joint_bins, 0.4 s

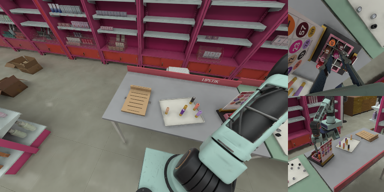R joints 35 50 -23 73 19 61 -31, 433 -457 102, 0 -1 -100, -49 -87 1, 31. Torso joints 361. Base. Camera -5 151 672, 62 14 -77, 22 -98 0

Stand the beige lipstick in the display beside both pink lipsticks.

108 93 124 171 121 120 138 57 128 128 128 128
